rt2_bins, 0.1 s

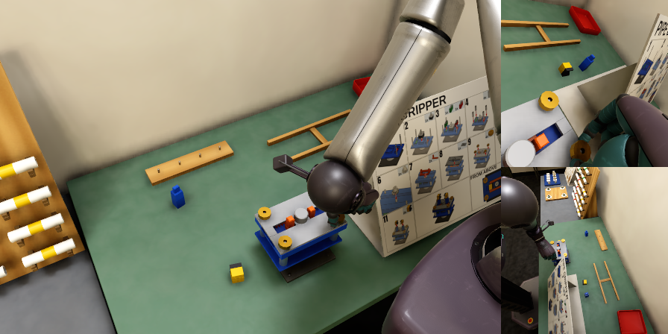R 354 -18 125, 1 0 -100, 29 -96 0, 8, tips 14 30 124, 15 63 125, 7 44 64, -10 41 57, -22 42 51. Camera 65 433 807, 53 -43 -73, -63 -78 0

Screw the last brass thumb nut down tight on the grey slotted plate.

0 128 128 128 128 128 117 255 128 128 128 128 128 128 128 128 128 128 128 128 128 128 128
